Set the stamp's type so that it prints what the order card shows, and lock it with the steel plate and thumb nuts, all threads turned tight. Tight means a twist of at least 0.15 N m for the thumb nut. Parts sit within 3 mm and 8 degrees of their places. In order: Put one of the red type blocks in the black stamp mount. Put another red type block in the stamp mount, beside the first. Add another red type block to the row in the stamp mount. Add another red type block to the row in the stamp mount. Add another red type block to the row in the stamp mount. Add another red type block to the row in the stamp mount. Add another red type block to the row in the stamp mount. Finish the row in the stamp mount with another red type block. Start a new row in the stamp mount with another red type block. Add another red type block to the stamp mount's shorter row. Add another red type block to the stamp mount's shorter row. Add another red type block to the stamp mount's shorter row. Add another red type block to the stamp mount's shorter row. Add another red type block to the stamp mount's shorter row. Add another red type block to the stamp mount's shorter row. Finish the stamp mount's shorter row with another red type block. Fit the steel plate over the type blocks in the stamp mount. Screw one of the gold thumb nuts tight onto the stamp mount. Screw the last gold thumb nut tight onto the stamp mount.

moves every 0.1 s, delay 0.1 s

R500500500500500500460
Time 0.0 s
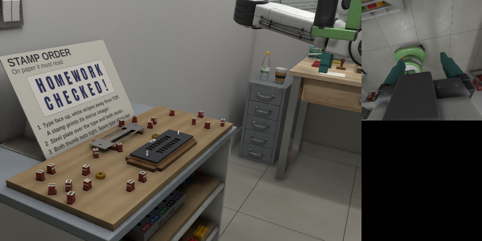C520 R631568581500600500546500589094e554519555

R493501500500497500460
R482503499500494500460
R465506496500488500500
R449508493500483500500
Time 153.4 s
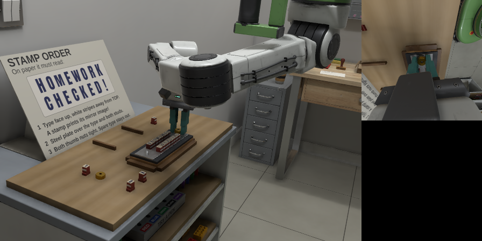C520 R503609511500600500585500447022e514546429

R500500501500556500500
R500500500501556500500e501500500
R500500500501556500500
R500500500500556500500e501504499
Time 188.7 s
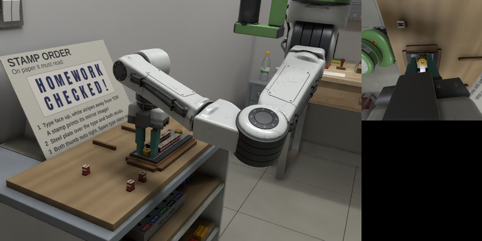C520 R483608472500600500401500511028e541570416

R500499500500445500483e501516508
R500500500500465500500
R500500500500487500500
R500500500
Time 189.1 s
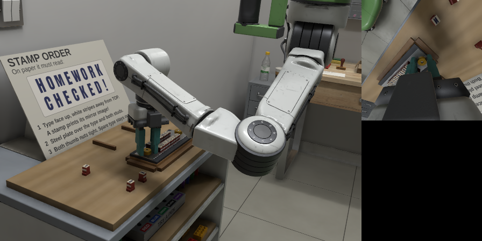C520 R483609472500600500413500451028e541575418

hold
hold
hold
hold
R500500501500524500500e496464484
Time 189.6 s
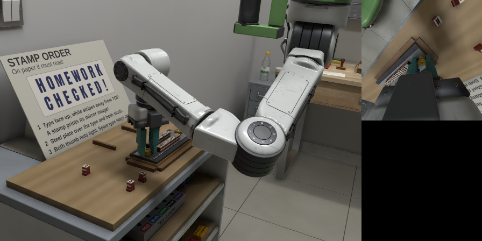C520 R483609472500600500413500450022e541575418

R500500500500548500500e493438476
R501500500500558500500e495450483
R501500500499559500500
R501500500500560500500
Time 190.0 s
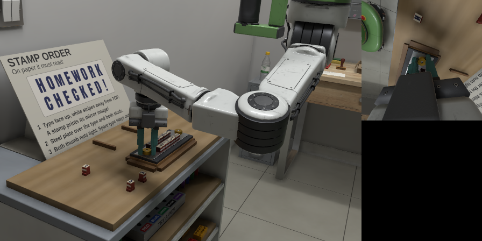C520 R483609472500600500401500514022e539556411

R501500500500560500500e499487497
R501500500500560500500
R501500500500559500500e498486498
R501500500500559500500
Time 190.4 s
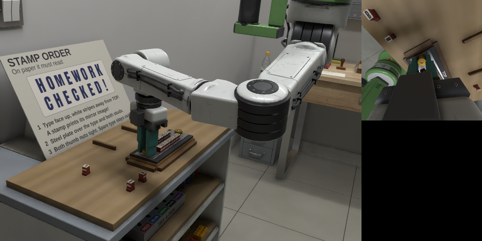C520 R483609472500600500447500585022e538551410

R501500500500559500500
R501500500500559500500e499489498
R501500500500559500500e500493498
R501500500500559501500
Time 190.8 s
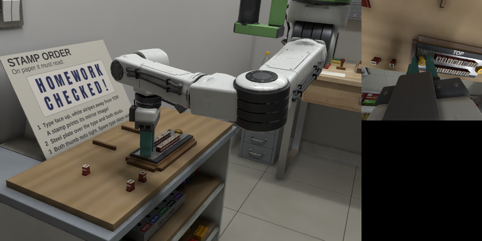C520 R483609472500600500531500595022e538547410

R501500500500559500500
R501500500500559500500
R501500500500559500500e499491499
R500500500500559500500
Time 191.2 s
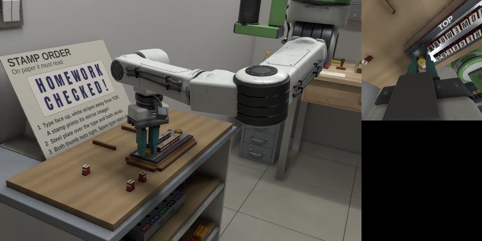C520 R483609472500600500588500548022e538546410

R500500500500559500500
R500500500500559501500e499490499
R500500500500559501500
R500500500500559501500
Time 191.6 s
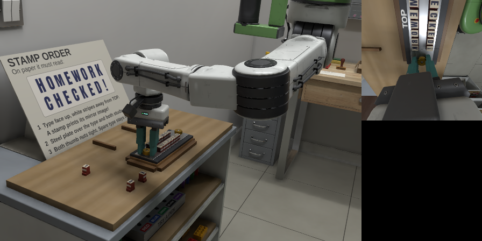C520 R483609472500600500593500464022e537542410

R500500500500559501500e500494500
R500500500500559501500
R500500500500555500500e502506499
R500500500500535500500
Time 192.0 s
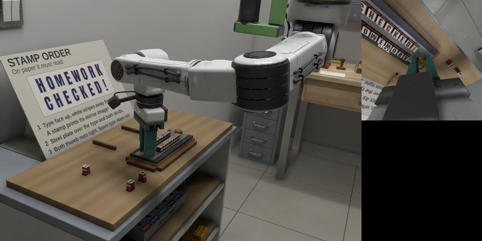C520 R483609472500600500532500405022e536539410

R500500500500513500500e501508500
hold
hold
R500500500500500500510
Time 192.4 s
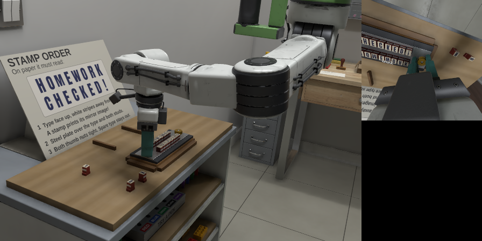C520 R483609472500600500502500400022e537542410

R500500500500500500506
hold
hold
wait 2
R500500500500496500500
